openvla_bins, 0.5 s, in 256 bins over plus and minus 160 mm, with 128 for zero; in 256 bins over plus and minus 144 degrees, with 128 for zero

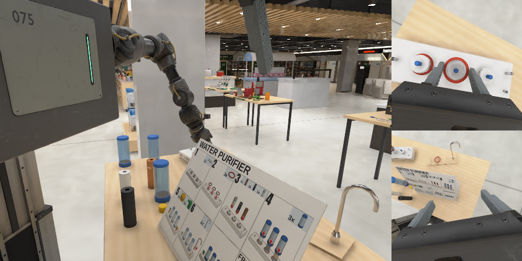R 123 -66 226, 32 73 60, 78 16 -61, 110. L 64 87 1163, 44 76 49, 54 22 -82, 58. Base. Camera 480, 0 -97 -26

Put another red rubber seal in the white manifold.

128 128 128 128 128 128 255 127 151 133 128 128 128 101 128 128 128
